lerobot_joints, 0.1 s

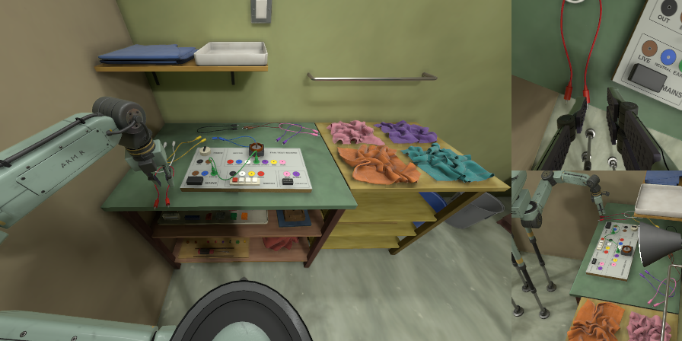R joints -84 107 80 108 -105 -87 142, 671 213 104, 15 2 -99, 21 -98 1, 26. Torso joints 558. Base. Camera 237 -15 512, 72 -13 -69, -18 -98 0
{"j1.pos": -83.8, "j2.pos": 107.3, "j3.pos": 79.8, "j4.pos": 107.8, "j5.pos": -104.7, "j6.pos": -86.7, "j7.pos": 141.8, "grip.pos": 22, "t1.pos": 558.0, "forward.pos": 0.0, "left.pos": 0.0, "turn_left.pos": 0.0}

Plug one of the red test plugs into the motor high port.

{"j1.pos": -79.9, "j2.pos": 106.4, "j3.pos": 85.7, "j4.pos": 101.1, "j5.pos": -106.6, "j6.pos": -90.2, "j7.pos": 141.5, "grip.pos": 22, "t1.pos": 556.8, "forward.pos": 0.0, "left.pos": 0.0, "turn_left.pos": 0.0}
